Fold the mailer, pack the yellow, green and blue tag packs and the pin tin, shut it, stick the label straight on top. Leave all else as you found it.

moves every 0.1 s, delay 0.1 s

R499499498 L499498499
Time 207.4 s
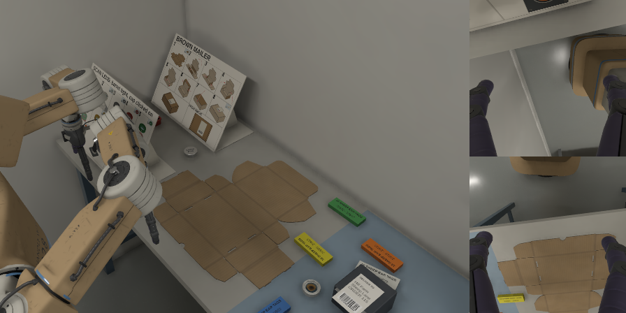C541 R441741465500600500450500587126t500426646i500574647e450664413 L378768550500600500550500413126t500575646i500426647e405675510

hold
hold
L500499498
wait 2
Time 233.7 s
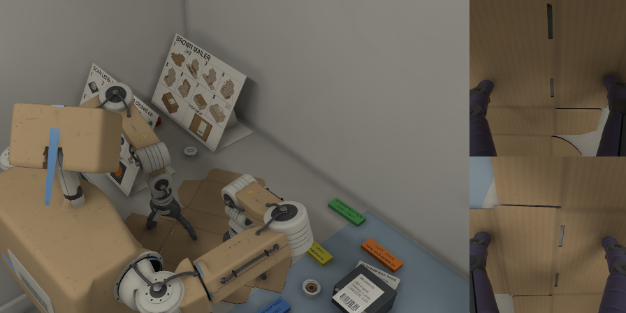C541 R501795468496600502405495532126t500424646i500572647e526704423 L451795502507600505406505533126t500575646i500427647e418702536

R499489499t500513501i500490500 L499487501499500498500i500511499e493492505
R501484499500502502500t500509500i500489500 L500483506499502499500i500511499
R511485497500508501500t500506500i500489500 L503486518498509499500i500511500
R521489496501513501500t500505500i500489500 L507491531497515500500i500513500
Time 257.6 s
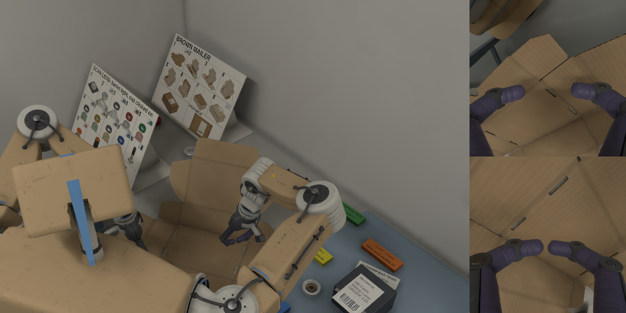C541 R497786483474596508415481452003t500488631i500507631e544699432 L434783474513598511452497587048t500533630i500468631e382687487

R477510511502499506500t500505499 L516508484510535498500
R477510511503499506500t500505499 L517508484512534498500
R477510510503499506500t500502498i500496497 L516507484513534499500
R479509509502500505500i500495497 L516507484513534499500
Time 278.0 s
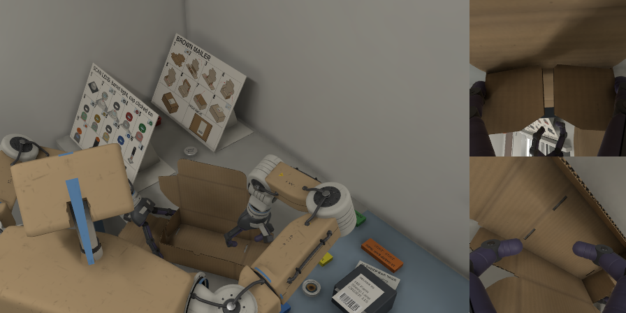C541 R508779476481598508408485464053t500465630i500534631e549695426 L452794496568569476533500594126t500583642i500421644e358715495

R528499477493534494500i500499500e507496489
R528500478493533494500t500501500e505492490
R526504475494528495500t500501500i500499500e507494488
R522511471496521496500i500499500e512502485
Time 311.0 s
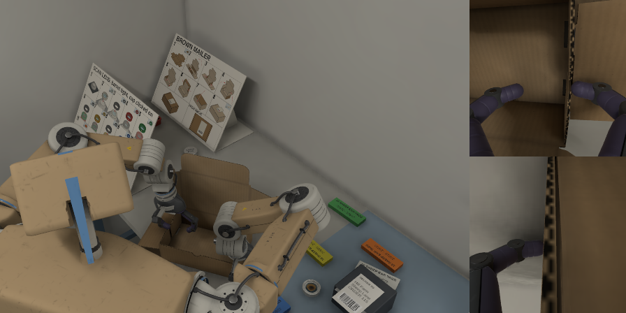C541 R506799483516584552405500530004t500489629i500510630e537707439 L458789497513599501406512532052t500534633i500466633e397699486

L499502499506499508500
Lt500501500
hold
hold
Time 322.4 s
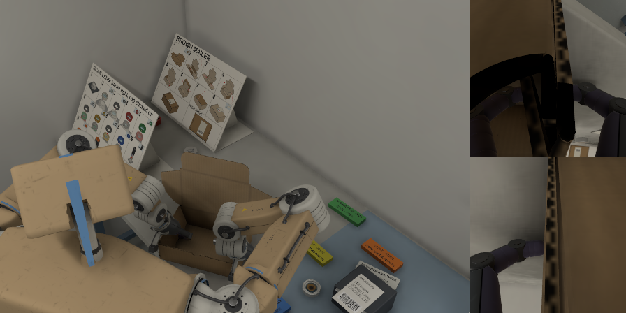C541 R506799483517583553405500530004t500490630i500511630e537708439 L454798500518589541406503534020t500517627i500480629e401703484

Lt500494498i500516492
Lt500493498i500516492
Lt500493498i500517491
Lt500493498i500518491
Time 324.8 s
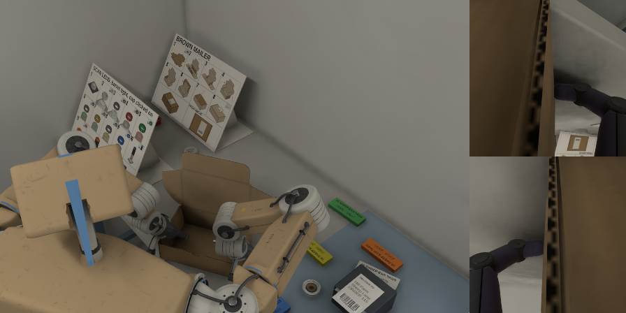C541 R506799483517583552405500531004t500490630i500510630e537708439 L454799501524585548407506536011t500513628i500486631e400704485

L499506498507498500500
L499508498507498501500t500495498i500508496
L499509497506498501500i500505498e512516495
L499510497506498502500e511519494
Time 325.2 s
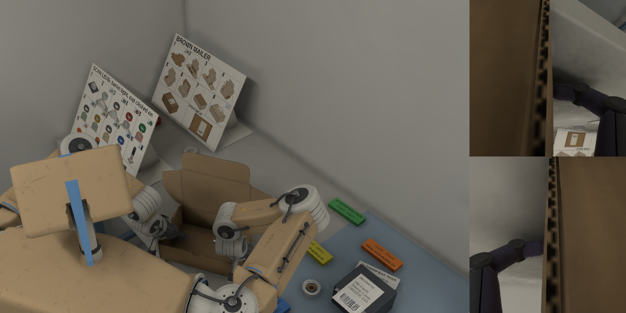C541 R506799483517583552405500531004t500490630i500510630e537708439 L453799501522583551406503534005t500512628i500490628e402705484

L499511497506497503500t500496499
L499512497507497502500
hold
hold
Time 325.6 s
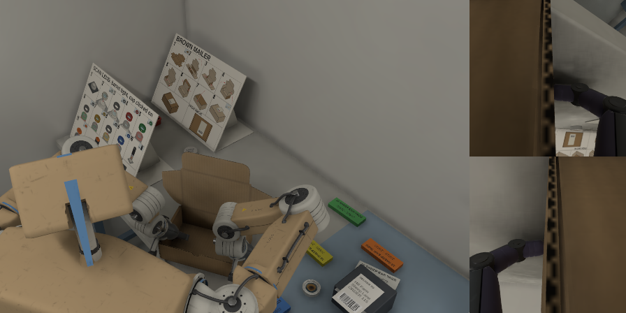C541 R506799483517583552405500531004t500490630i500510630e537708439 L453799501519584552405501532005t500510628i500489629e403707484

L500511497
hold
hold
R500504499501500499500t500513491i500479486 L500508497505499501500t500498499i500505498
R499503499500500500500t500504498i500493497 L500505497503499501500t500499500i500501500
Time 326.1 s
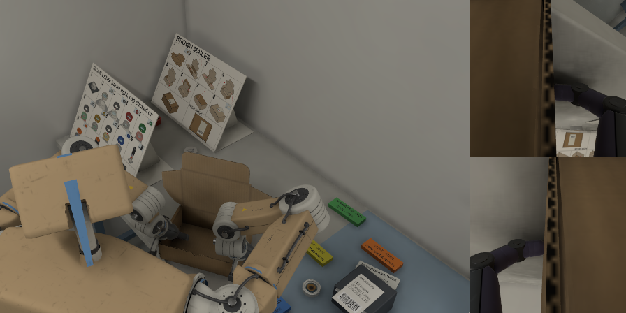C541 R506799483517584552405500531004t500490630i500510630e537708439 L453799501519584551406501533005t500511628i500489629e403707484

R499501499500501500500t500499500i500501500 L499502498502499501500t500501500i500499500
R499499499499501500500t500497500i500503500 L499498498500499501500t500503500i500497500
R499495499496501501500t500494500i500505500 L499494498497499502500t500506500i500495500
R499490499492501502500t500481500i500518500 L499489498494500503500t500519501i500482500
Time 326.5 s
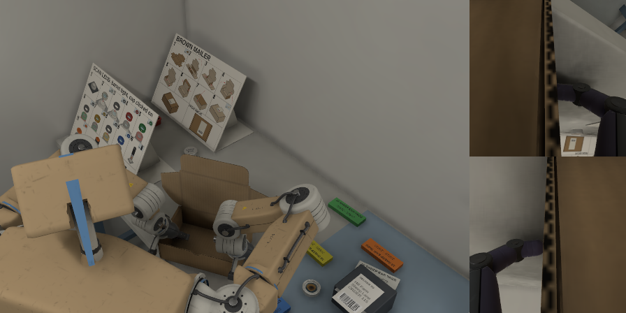C541 R506799483516585550405500532008t500488630i500512630e537707439 L453799501517586548405501532010t500513628i500487630e402707484

R498479497489500503500t500482500i500520499 L499479498491500504500i500484501
R497470496488500504500t500488500i500513500 L498470497489500504500t500511501i500488501
R498464495488500504500 L497464495488500504500
R498462495488500503500 L496463495488500504500e493472496
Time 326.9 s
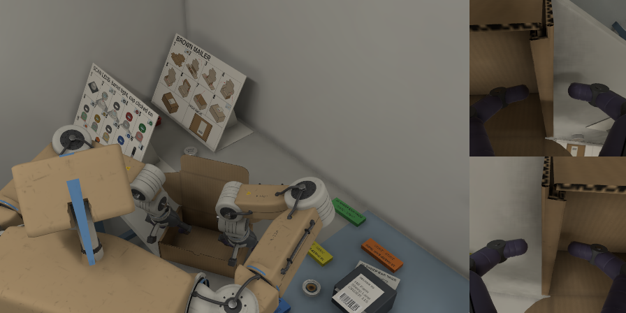C541 R506790481512593536405500532043t500470630i500530630e539700437 L453789500512593535405500533042t500530629i500472630e399701485

R498468495490500503500i500499500e497477494 L497469495490500503500t500500501e497473493
R497479496493500502500t500501500e496482496 L498479496493500502500e499484495
R498489498e496490498 L499490498e500494498
hold
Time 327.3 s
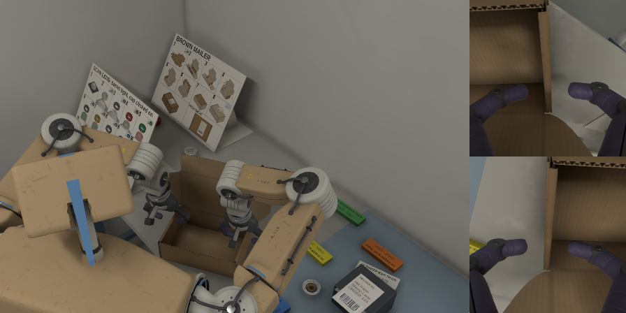C541 R505779480508597524405500532042t500470630i500529630e538690434 L452778498509597523405500532043t500530630i500471631e396690483

hold
hold
Lt500503501i500497502
Lt500519508i500480510
Lt500544508i500453510
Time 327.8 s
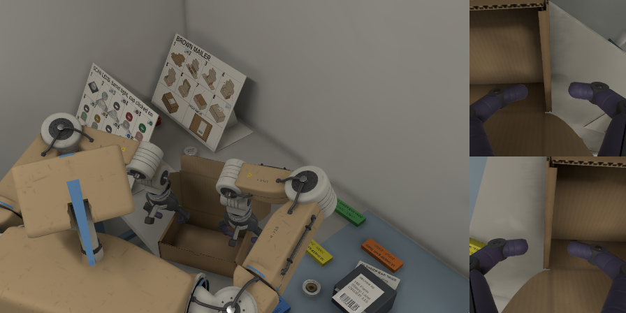C541 R505778480508597524405501532042t500471630i500529630e538689434 L452778498508597523405500532046t500532631i500469632e396690483

Lt500558498i500436498
Lt500553488i500446488
R499498499 Li500468486
hold
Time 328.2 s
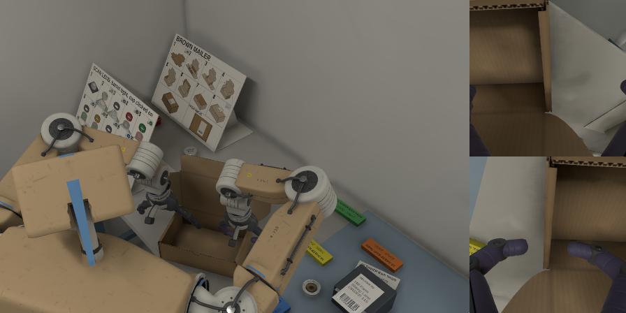C541 R505778480508597524405501532042t500471630i500529630e538689434 L452778498508597523405500532126t500595631i500405633e396690483

Li500496497
hold
Rt500497502i500503503
Rt500480508i500520510
Rt500456508i500547510
Rt500442498i500563498
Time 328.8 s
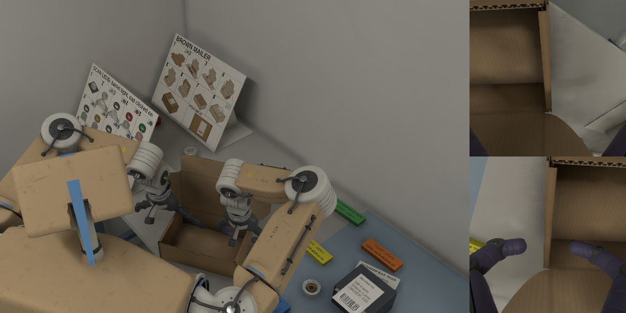C541 R505778480509597524405501532052t500466633i500534634e538689434 L452778498508597523405500532126t500602627i500398629e396690483

Rt500447488i500554488
Ri500532486
hold
hold
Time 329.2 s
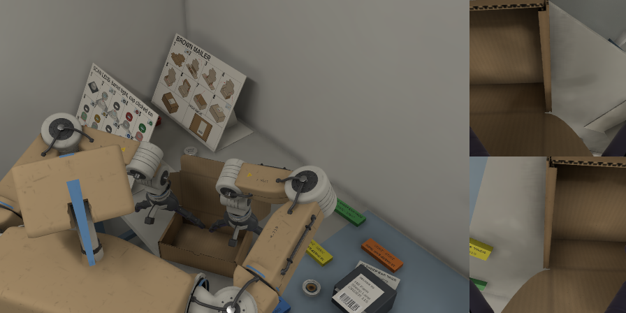C541 R505778480509597524405501532126t500402629i500598631e538689434 L452778498508597523405500532126t500602627i500398629e396690483

hold
R507497500498496500500t500512510i500487509
R518494502497490499500
R531490504495483499500t500511509i500487508 L499498499
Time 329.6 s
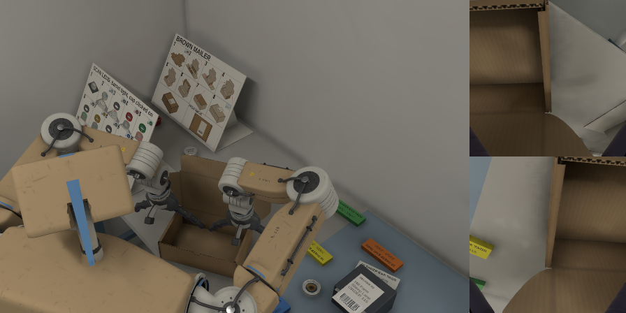C541 R507778480508597522404501528126t500404631i500597633e539689433 L452778498508597523405500532126t500602627i500398629e396690483

R543486506493477498500t500513509i500491505
R549488507492474498500t500512508i500488507
R550492507492472498500t500512508i500487508
R548499507493473498500t500510505i500489507e498498501
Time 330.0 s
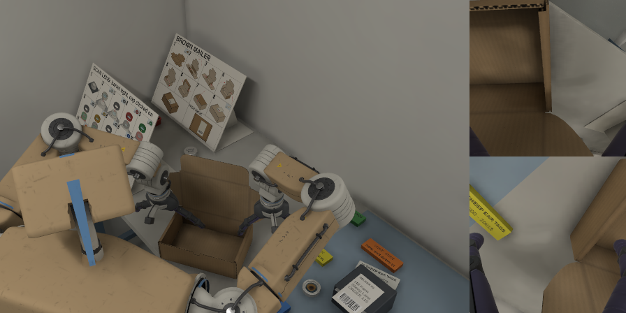C541 R526774483503599514400504493126t500419643i500583641e545688427 L452778498508597523405500532126t500602627i500398629e396690483

R549505507493472498500t500509502i500489504e493503508
R549510507493472499500t500508501i500488502e490514516
R545514506494475500500i500488501e487524522
R534511505496480499500t500503500i500495500e484522522
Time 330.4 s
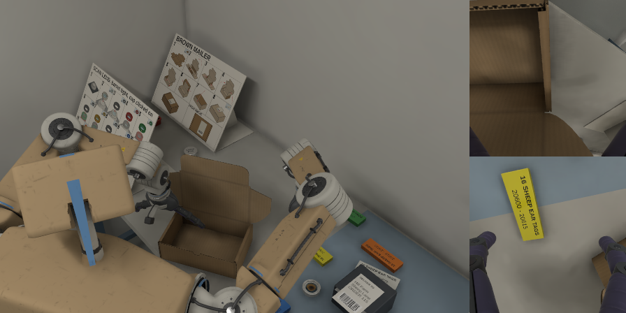C541 R548777486499600503411501454121t500431646i500568647e544690429 L452778498508597523405500532126t500602627i500398629e396690483

R521507503497486499500t500507500i500496500e484519519
R508503501499493499500t500502501i500494501e490511511
Rt500513503i500475502
R499499498t500502499i500499499
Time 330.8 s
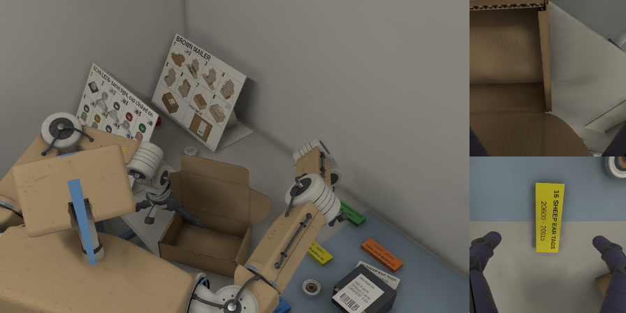C541 R557780487499600499421499439109t500436647i500561647e539697435 L452778498508597523405500532126t500602627i500398629e396689483

Rt500507500i500491500
Rt500496498i500512498
hold
R497498498
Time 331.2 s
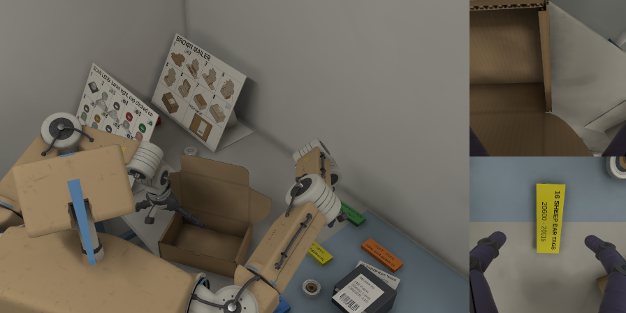C541 R557780487499600500421499439098t500440647i500555648e540697435 L452778498508597523405500532126t500602627i500398629e396689483

hold
R497498497
hold
hold
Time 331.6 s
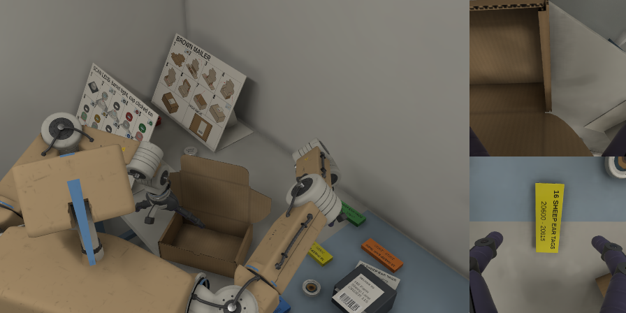C541 R557780487500600500421499439107t500438646i500561647e540696435 L452778498508597523405500532126t500602627i500398629e396689483

hold
R498503499t500514500i500488500
R498509499
R498516498i500488500
R498521498500500499500i500488500
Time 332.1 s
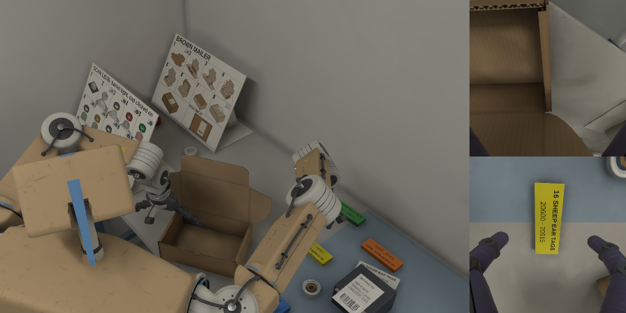C541 R556782487499600500421499439089t500448647i500553647e540698435 L452778498508597523405500532126t500602627i500398629e396689483

R498523498t500502500i500488500e499522506
R498522499t500503500i500488500
R499518498t500506500i500488500
R499513498t500508500i500488500
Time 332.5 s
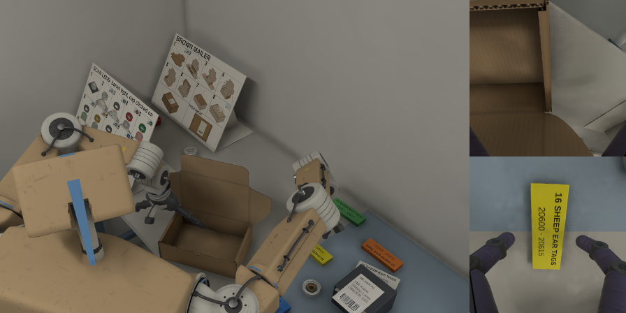C541 R556792487500600499421500439071t500453646i500540647e541705436 L452778498508597523405500532126t500602627i500398629e396689483

R498506498t500508500i500488500
Rt500511500i500488500
Rt500512500i500495500
Rt500512500i500495500
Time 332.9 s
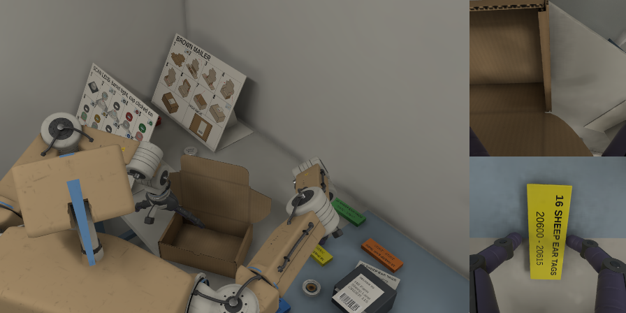C541 R556796487500600499421500439049t500463646i500528647e541707437 L452778498508597523405500532126t500602627i500398629e396689483

Rt500506500i500499500
Rt500505498i500488497
Rt500511496i500479493
Rt500515495i500473490
R499498498t500516495i500476491 L497498499499501500500t500494505i500507504
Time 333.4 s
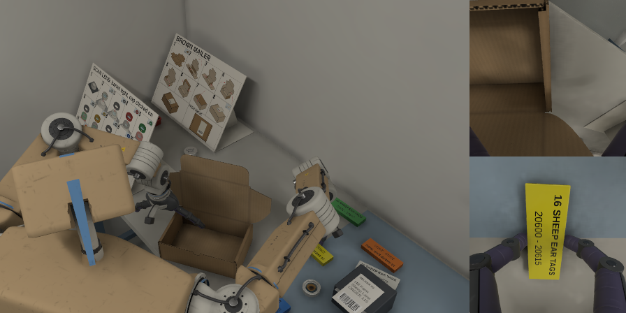C541 R556796487500600500421500439037t500470646i500524646e541707437 L452778498508597523405500532126t500602627i500398629e396690483

R499494498t500517495 L489494497497504502500t500488510i500513509
R498489498 L480489495494509503500i500513508
R496480498 L466481492490515506500t500486511i500512508
R492474496500502500500 L457476490487520508500t500486509i500509506
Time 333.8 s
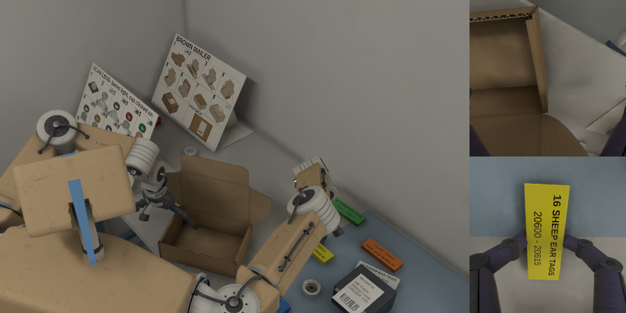C541 R556794487500600500421500439036t500470646i500523646e541706436 L448776497507598518408500539126t500592635i500408636e392688484

R478475491499506500500 L462479491488518506500t500486509i500513508e475481499
R463480486499511500500 L474486494491512504500t500487505i500512507e487483495
R455481483500514500500e508484489 L486491496495506503500t500491503i500512505
R452482482500515500500e502481492 Lt500493501i500511503
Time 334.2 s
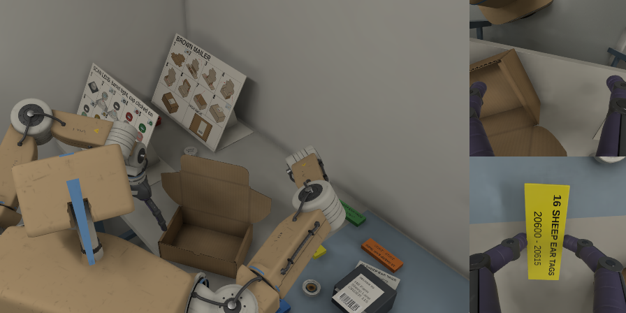C541 R548785484500600499416500446036t500470646i500523646e544699432 L433768494501600502420500560126t500576645i500421644e381680484

R449483482500516500500e496482497 Lt500497500i500511501
R448483483499516501500e490482501 Lt500497500i500513501
R449484486499516501500e485483505 Lt500494500i500512500
R449486490499517501500e480485509 Lt500490500i500511500
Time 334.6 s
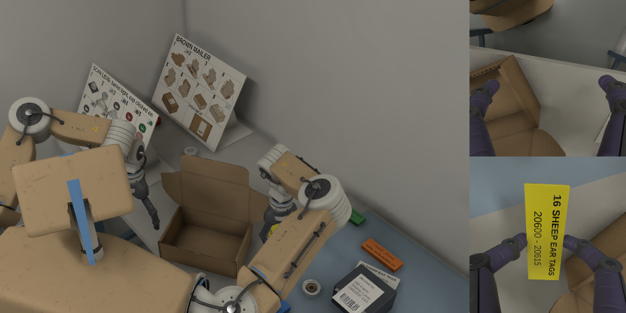C541 R527778478501600500406501467036t500470646i500523646e544690429 L431767493500600500421500561117t500569646i500436647e380679484

R449489497499518501500e475491514 Lt500491500i500511500
R451492505499519501500e469494518 Lt500492500i500511500
R450495514500520501500e460496522 Lt500493500i500511500
R451497520500520500500e456502523 Lt500493500i500511500
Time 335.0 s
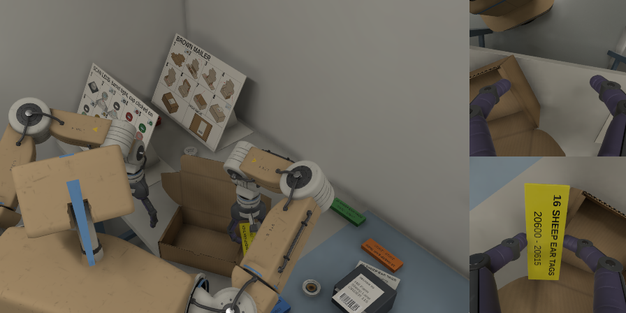C541 R505773477501600499400501493036t500470646i500523646e534685434 L431767493500600500421500561092t500558646i500449647e381679484

R452498523500521500500e453507522 Lt500493500i500511500
R455499522501520500500 Lt500492500i500512500
R466499517501515501500 Lt500491500i500512500
R477499510501509501500 Lt500491500i500512500
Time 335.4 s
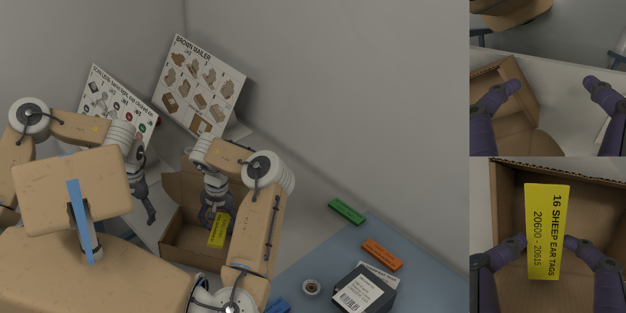C541 R485773487501600499403501524036t500470646i500523646e514687443 L431767493500600500421500561070t500549646i500462647e381679484

R489498504501504500500 Lt500492500i500513500
Lt500489500i500513500
R501499499 Lt500488500i500513500
Lt500488500i500506500
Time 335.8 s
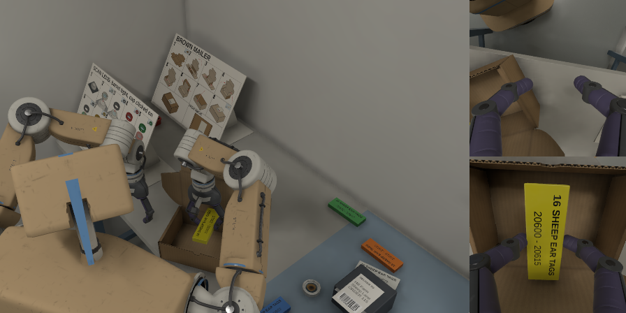C541 R479773490501600499405501532036t500470646i500523646e507688445 L431767493500600500421500561045t500538647i500476647e381679484

Lt500487499i500505499
Lt500487499
R502498499 Lt500497499i500506498
R503499499 Lt500500501i500501500
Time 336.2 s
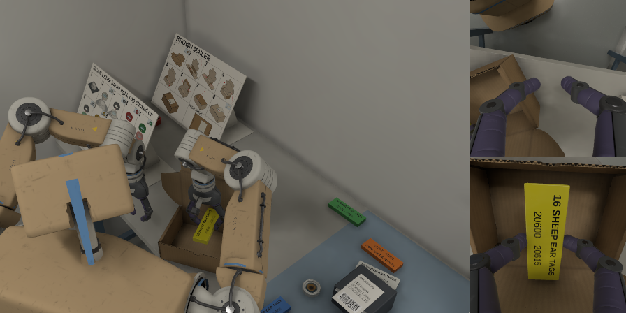C541 R479773490500600500405501532036t500470646i500523646e507688445 L431767493500600500421500561021t500522646i500484646e380679484

Re499498499 Lt500496500
Lt500496500i500499501
Lt500494500
R500498498 Lt500490496i500516494
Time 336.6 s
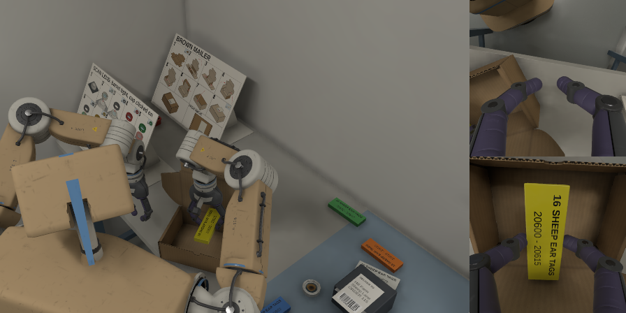C541 R480773490500600500405501532036t500470646i500523646e507687445 L431767493500600500421500561016t500518646i500486646e380679484

R500500498 Lt500499499i500502499
R500504498 Lt500501501i500497501
R499510499 Li500492503
R499518499 Lt500501501
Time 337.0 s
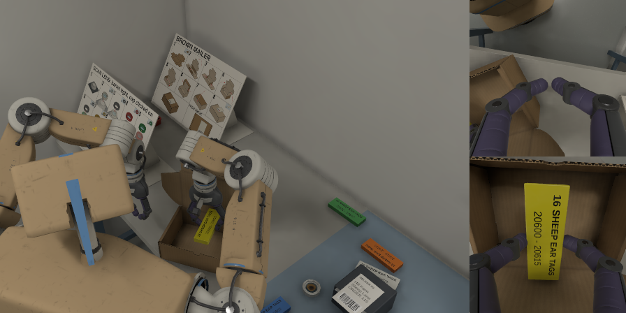C541 R480774490500600500405501532036t500470646i500523646e507688445 L431767493500600500421500561007t500514645i500491645e380679484

R499524499 L500499499
R499527499501501501500
R498527499
R499524498
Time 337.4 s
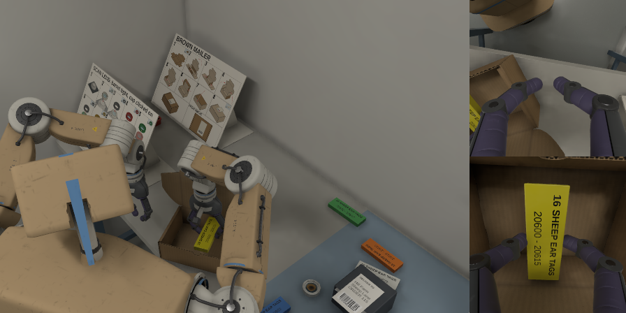C541 R479784490500600500405500533036t500470646i500523646e508695447 L431767493500600500421500561012t500515646i500486647e381679484

R499521499
R500514499
R500508498
R500503498
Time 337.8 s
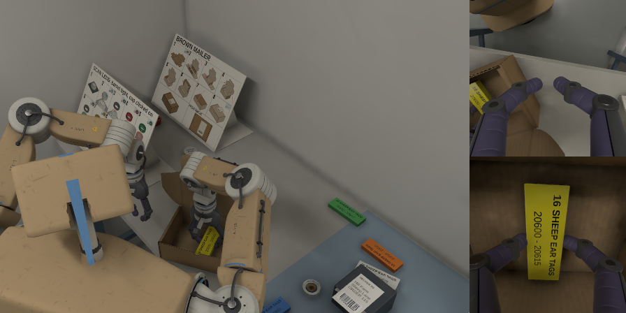C541 R479794490500600500406500533036t500470646i500523646e508701449 L431767493500600500421500561012t500515646i500486647e381679484

hold
hold
Rt500511497i500484495
Rt500503499i500496499
Rt500498500i500501500
